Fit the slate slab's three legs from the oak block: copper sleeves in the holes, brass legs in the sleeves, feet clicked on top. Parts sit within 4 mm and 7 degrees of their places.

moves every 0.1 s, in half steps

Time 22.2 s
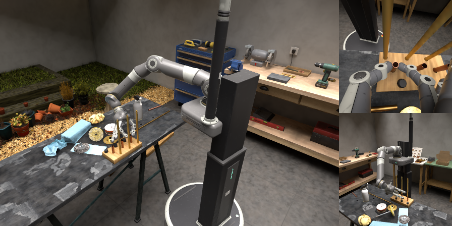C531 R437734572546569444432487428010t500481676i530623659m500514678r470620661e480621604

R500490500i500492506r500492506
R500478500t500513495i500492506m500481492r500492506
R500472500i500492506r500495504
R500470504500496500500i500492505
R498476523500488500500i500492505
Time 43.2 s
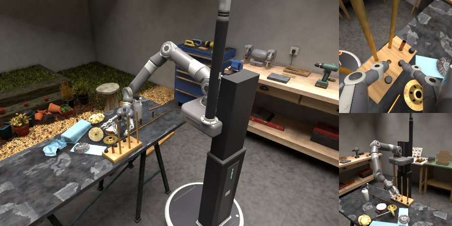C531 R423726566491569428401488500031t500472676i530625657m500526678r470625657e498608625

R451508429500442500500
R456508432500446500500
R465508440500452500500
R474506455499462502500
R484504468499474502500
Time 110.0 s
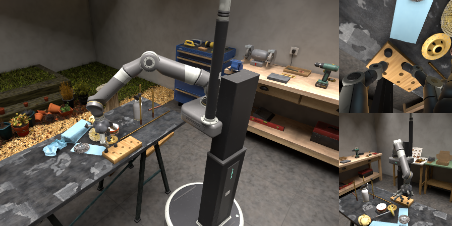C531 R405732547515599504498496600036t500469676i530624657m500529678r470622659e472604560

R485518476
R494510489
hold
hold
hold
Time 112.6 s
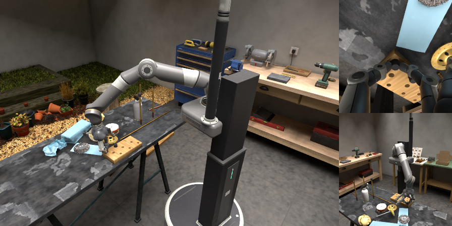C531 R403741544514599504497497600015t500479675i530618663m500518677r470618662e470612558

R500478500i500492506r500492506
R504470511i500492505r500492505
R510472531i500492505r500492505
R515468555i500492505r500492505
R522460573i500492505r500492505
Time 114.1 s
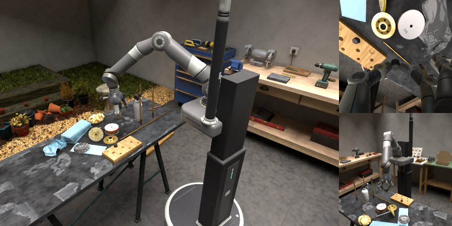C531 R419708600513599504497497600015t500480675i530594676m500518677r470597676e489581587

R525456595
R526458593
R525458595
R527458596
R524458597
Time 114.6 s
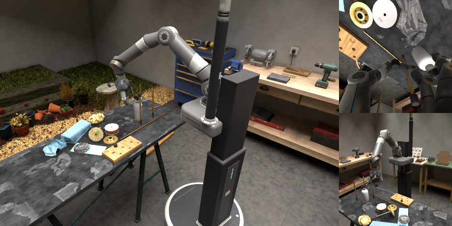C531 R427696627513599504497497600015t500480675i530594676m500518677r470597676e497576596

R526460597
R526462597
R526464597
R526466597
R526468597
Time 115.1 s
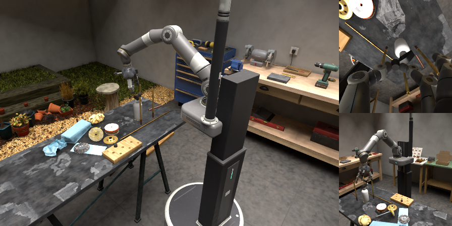C531 R434685653514599504497497600015t500480675i530594676m500518677r470597676e503577606

R525470599
R525472599
R525478595e511530544
R524484588
R518488572
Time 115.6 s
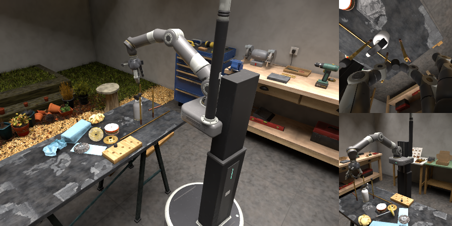C531 R441678680514599503497497600015t500480675i530594676m500518677r470597676e506584617

R513492550
R507496527
hold
hold
hold
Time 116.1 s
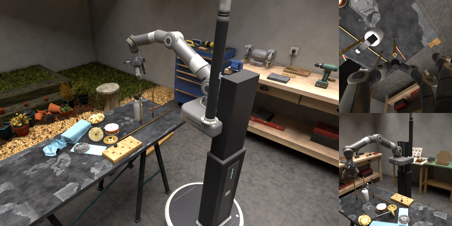C531 R443677687514599504497497600015t500480675i530594676m500518677r470597676e506588620

R498512499
R498522499503500499500
R498528499
R498524499
R501518498
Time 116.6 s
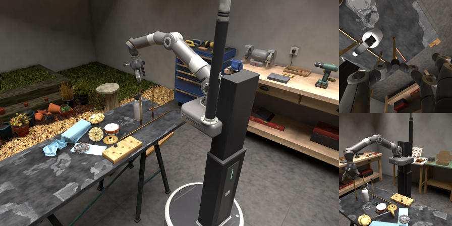C531 R443683687514599505497496600015t500480675i530594676m500518677r470597676e505590620

R500512500
R500510500
R500510500
R502510501
R502508501
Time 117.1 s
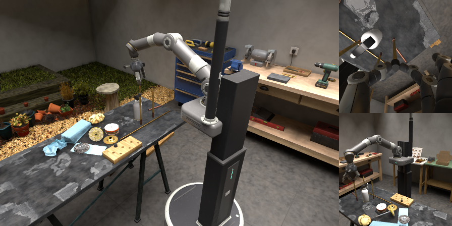C531 R443686687514599505497496600015t500480675i530594676m500518677r470597676e504591621

R500506500
hold
hold
hold
R500506500
R500512500
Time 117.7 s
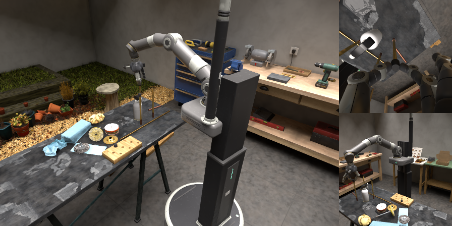C531 R443687687514599505497496600015t500480675i530594676m500518677r470597676e504591621

R500516500
R500522500
R500526500
R503528499498500499500
hold
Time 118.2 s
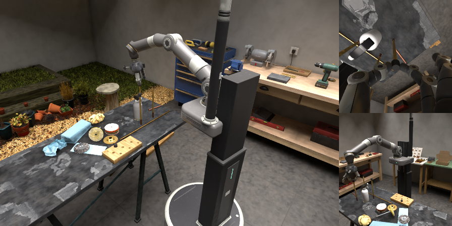C531 R442688687513599505497495600015t500481674i530594676m500519676r470597676e504592621

hold
R500516500
R500504500
R502496501
R503486499
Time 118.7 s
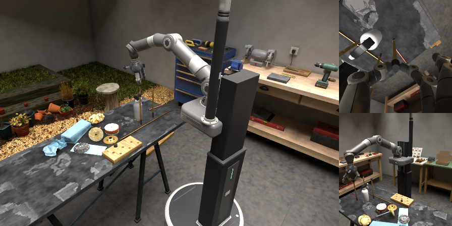C531 R443688687514599505497496600015t500480674i530594676m500518676r470597676e504591621

R501480498
R500478500
R500486500
hold
R500494500
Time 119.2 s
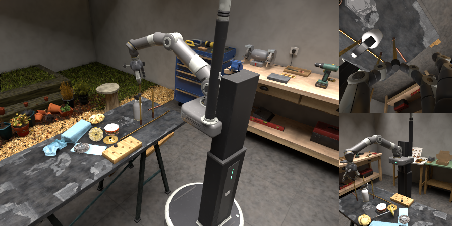C531 R443684687514599505497496600015t500480674i530594676m500518676r470597676e504590620

hold
hold
hold
R500510500
R501518498
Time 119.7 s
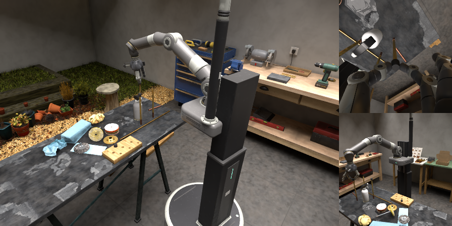C531 R443684687514599505497496600015t500480674i530594676m500518676r470597676e504590620

R501518498
R500514500t500521491m500468485r500499500
Rt500507497m500489496
Rt500499500m500501500r500501500
Rt500498500m500502500r500501500
Rt500497500m500502500
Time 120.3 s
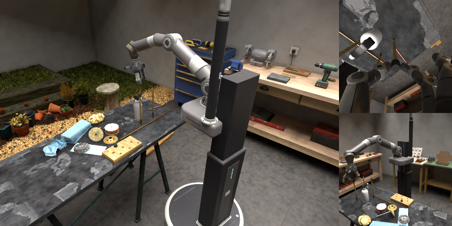C531 R443688687514599505497496600019t500478675i530594676m500521677r470598676e504591621

Rt500496500m500502500
Rm500502500
Ri500502499r500502499
R502496501t500497500i500515492m500502500r500514492
R502476501t500497501i500517491m500503501r500516491
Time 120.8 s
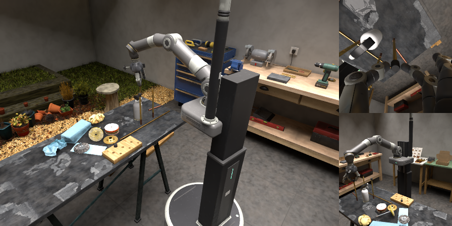C531 R443688687514599505497496600026t500474675i530598675m500523677r470601674e504591621

R498458495t500495501i500517490m500505501r500515490
R486458467500504500500i500515489r500510493
R475470438501508498500i500513490r500506495
R468488415501510498500i500510492m500502500r500508494
R466502401501510498500r500505496
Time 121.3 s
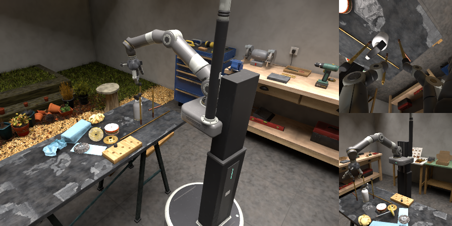C531 R438679675515599505502495600035t500470676i530622659m500528678r470615665e503584614

R470516396501510498500t500499500i500503498r500505496e489474460
R472526397498510499500r500505496
R474534398498510499500r500505496
R475538399500510500500r500505495
R477540400500508500500
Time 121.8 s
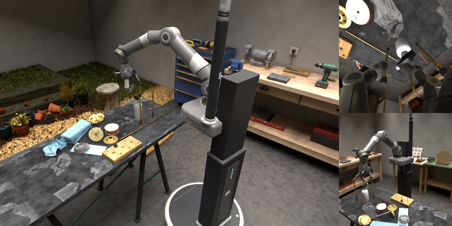C531 R430687647516599504512495599036t500469676i530625657m500529678r470622660e499578603

R479542401498508499500r500503497
R480548403498510499500
R479550405500510500500
R482550404499510502500
R482548404499510502500
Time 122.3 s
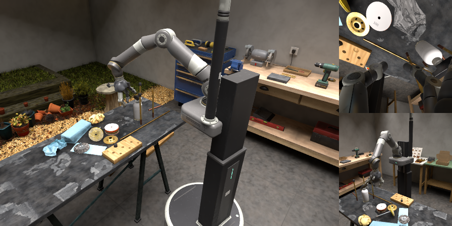C531 R424699622517599502520495598036t500469676i530625657m500529678r470625657e493580593

R484550405499510502500
R484554405499510502500
R484554405499510502500e474522471
R486554406499510502500e474524471
R487554407499512502500
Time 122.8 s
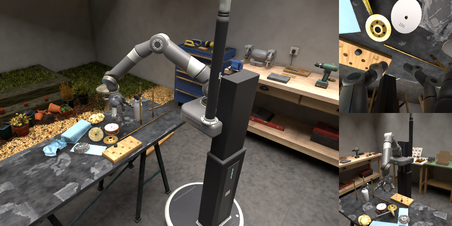C531 R419715593516599500530495595036t500469676i530625657m500529678r470625657e485585584

R487552407499512502500
R488554405499512502500
R489554407499514502500
R490550414499514502500
R493542424499512502500
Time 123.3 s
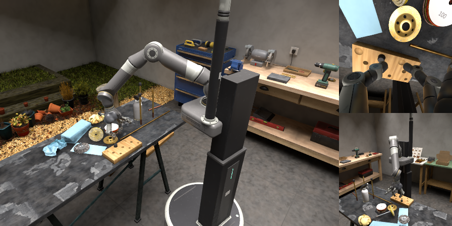C531 R416730568515599498543496590036t500469676i530625657m500529678r470625657e478594572

R495530443499508502500
R497520463499506502500
R499510482
hold
hold
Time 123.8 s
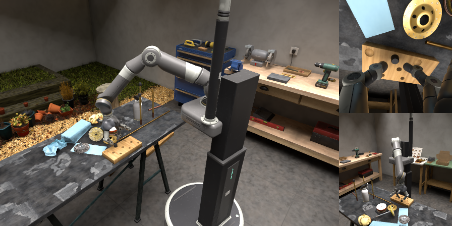C531 R415735558515599497547496588036t500469676i530625657m500529678r470625657e475597567

hold
R502508501t500503500m500497500
R502518501501500503500t500506498i500499501m500490497r500498502
R502522501t500502500i500500499m500497500r500500501
R502520501t500507498i500499501m500489497r500498502
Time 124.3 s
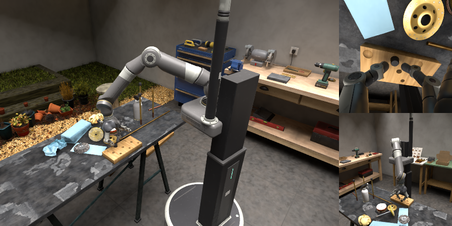C531 R415737559514599497547496588028t500472675i530624657m500524677r470624657e475599567

R502518501t500515495i500496504m500478492r500494505
R502516501t500502500i500502498m500497500r500499500
R501508498t500495502i500503497m500510503r500504496
R501506498t500493503m500514504r500507494
Rt500500501i500500499m500498500r500505495
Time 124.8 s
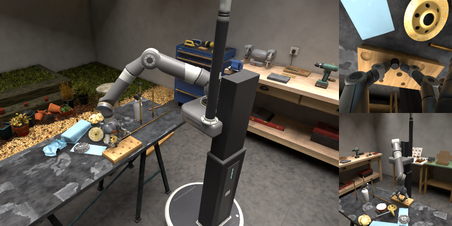C531 R415741558513599497547496588022t500475675i530623658m500521677r470619662e474601567

Rt500504499i500496503m500491498r500502498
Rt500505499i500494505m500488497r500499501
Rt500505499i500497503m500491498r500499500
Rt500506499i500496503m500492498
Rt500507498i500495504m500491497r500499500
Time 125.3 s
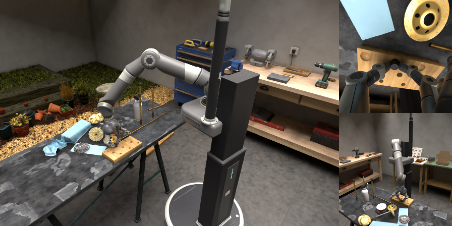C531 R415741558513599497547496588018t500476675i530619662m500517677r470618662e474601567

R500492500t500508497i500495504m500489496r500495504
R500480500t500509497i500496503m500487495r500495504
R507470508500502500500t500509497i500497502m500486495r500495504
R521466522t500510497i500497502m500485495r500496503e518464523
R537460541500504500500m500484494r500497502e526452534
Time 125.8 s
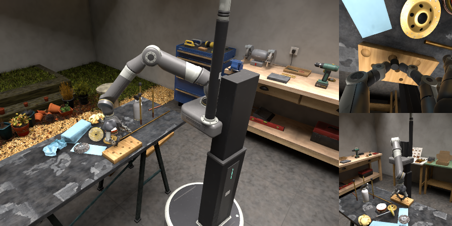C531 R416736560513599497548496588017t500477675i530613666m500517677r470614666e476595569

R547450556500506500500t500512496i500498502m500483493r500497502e535440534
R554440564498508499500i500498502m500481493
R556436569499506497500t500513496i500497502m500480492r500498501
R556438571501504498500t500514495i500499501m500479491r500498501
R553440572501504498500t500515494i500499500m500478490r500498501
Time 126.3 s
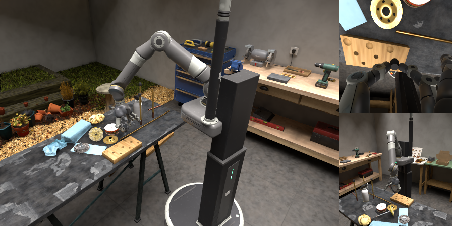C531 R432720578512599496552497585016t500477675i530610669m500517677r470609668e489577578

R552440574499506497500t500516494i500499500m500477490r500498501
R551440578i500499500m500476489r500498501
R550440579501502498500t500517493i500497502m500475488r500498502
R548442579501502498500t500518493i500497502m500474487r500498502
R545444580501502498500i500496502m500473487r500497502
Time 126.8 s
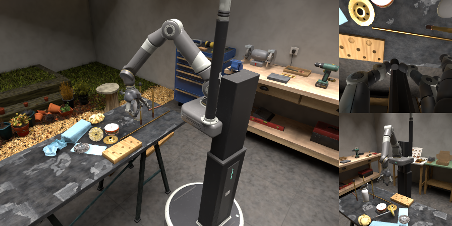C531 R446703599512599496555497583016t500477675i530607670m500517677r470607670e504564585

R544446583t500519492i500497502m500472486
R542446587t500520492i500498501m500471485
R542448587i500498501m500470485r500498501
R539452588t500521491i500498501m500469484r500498501e539484526
R538456590t500522491i500498501m500468483r500497501
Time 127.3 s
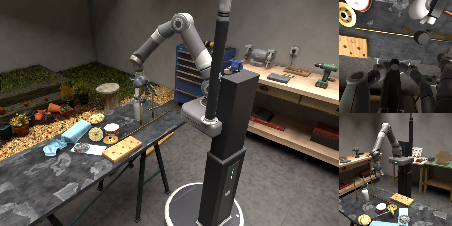C531 R458689622513599496556496583015t500478675i530603672m500517677r470603672e517557591

R536458595500498500500i500498501m500467483
R533462596500496500500t500523490i500497501m500466482r500498501
R530466599501496498500i500497501m500465481r500498501
R527474600501494498500t500524489i500498501m500464480
R522482598500492500500t500525489i500498501m500463479r500498501
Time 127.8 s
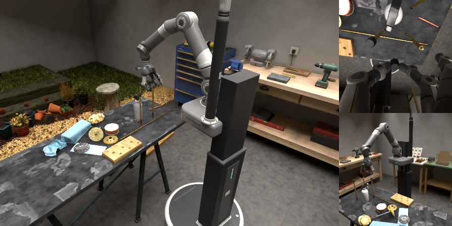C531 R467679649513599496552496585015t500478675i530599674m500517677r470600674e522557599

R515490592500492500500
R512496576501492498500t500526488i500498501m500461478r500497501
R507500553i500498501m500460477r500497502
R502500529500498500500
Rt500527487i500497501m500459476r500498501
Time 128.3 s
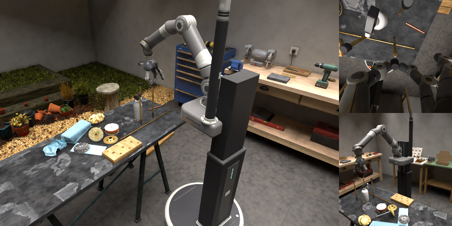C531 R470677667514599496548497588015t500478675i530598675m500516677r470597675e521563607

R499500502
hold
hold
R500510500503500499500
R500518500
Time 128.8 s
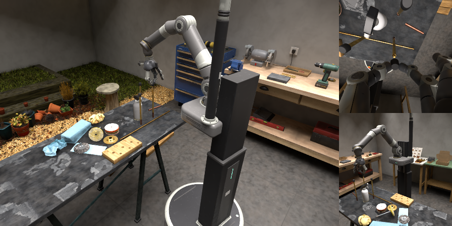C531 R470678667514599497547496588015t500478675i530595676m500517677r470595676e521563607

R501524498
R501524498
R502520501
R500514500
R500510500
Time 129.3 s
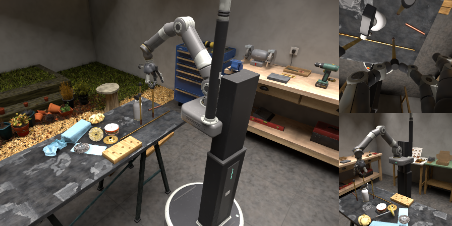C531 R470684667514599497547495588015t500478675i530595676m500517677r470595676e520565608

R500508500
R500508500
R500510500
hold
hold
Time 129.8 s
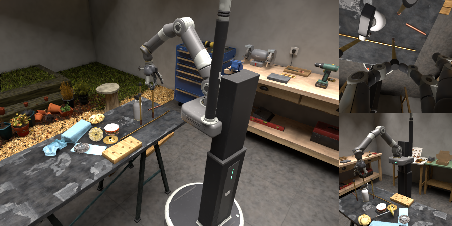C531 R470686667514599497547496588015t500478675i530595676m500517677r470595676e519566609

hold
R500506500
R500514500
R500516500
R501520498
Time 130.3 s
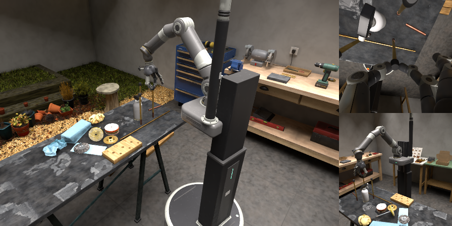C531 R470687667514599498548495588015t500479674i530595676m500517677r470595676e519566609

R501524498
R502526501
R503526499498498499500
R503524499
R501514498i500500501m500459477r500499500
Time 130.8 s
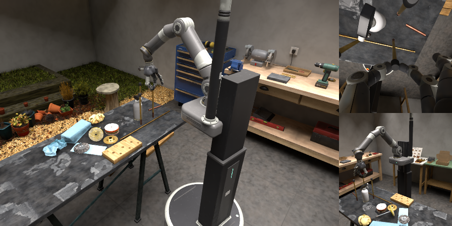C531 R470688667514599498547495588014t500479674i530595676m500517676r470595676e518567610

R501504498
R503494499
R503486499
R500480500
R500478500
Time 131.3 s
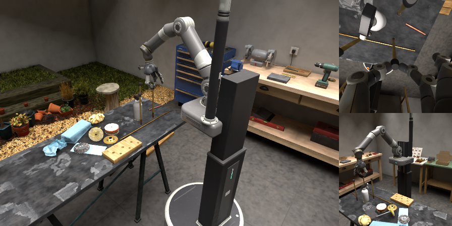C531 R470685667514599498547496588015t500478674i530595676m500517676r470594676e519565609

R500486500
hold
R500496500
hold
hold
hold
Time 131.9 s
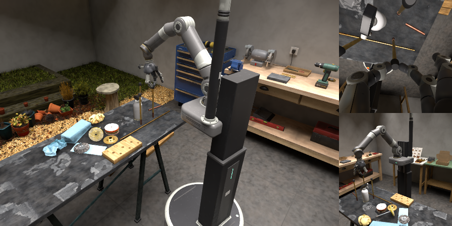C531 R470684667514599498547496588015t500478674i530595676m500517676r470594676e520565608

R500506500
R500516500
R501518498e500508511
R501514498t500521491m500469484
R500506500t500507498m500489496
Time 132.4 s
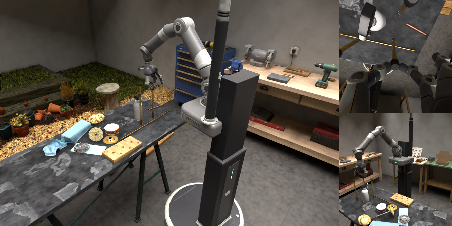C531 R470687667514599497547496588015t500478674i530595676m500517676r470594676e519566610

Rt500499500m500501500
Rt500498500m500502500
Rt500497500m500502500
Rt500497500m500502500
Rt500497500i500504498m500504500r500504498
hold
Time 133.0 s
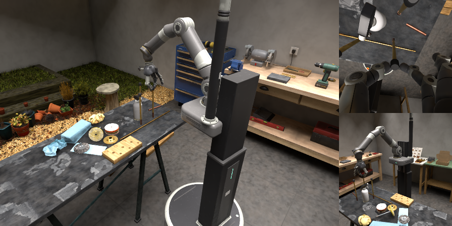C531 R470687667514599497547496588023t500474675i530595676m500521677r470595676e519566610

Ri500513493m500504500r500512494
Rt500499501i500517490m500503501r500518490
R500496500t500499501i500518489r500516490
R500476500t500499501i500516489m500502501r500517489
R501454498t500495500i500511491m500505500r500512491
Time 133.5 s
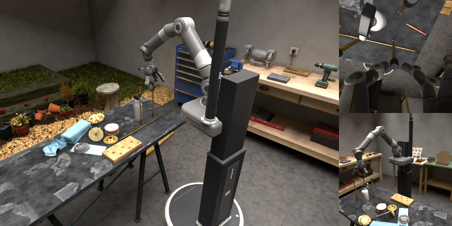C531 R470685667514599497547496588030t500472676i530617664m500525678r470615664e520565609

R502436496501500503500t500490500i500507494m500510500r500509493
R504430495502500505500i500504497
R507436490507502514500i500505496r500505496
R510446483512504523500
R514454480514504528500
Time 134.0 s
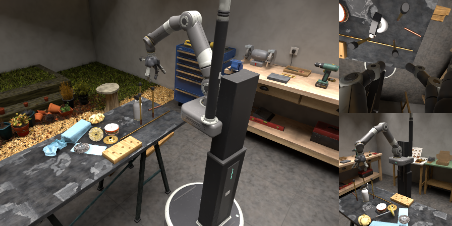C531 R471669665503600503549496587049t500463676i530624657m500535678r470623658e530554600

R514458480514504528500r500501499
R514462480514504528500
R512462479515504529500
R512460479515504531500i500502498
R513460477513502530500
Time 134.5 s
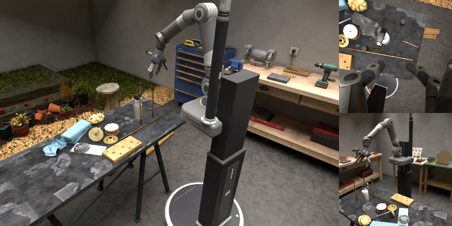C531 R473657659476595518553497585049t500462676i530623658m500535678r470625657e547543583

R513466482512502527500
R512470483512504523500
R508476488510502518500
R504484491505500513500
R503494497
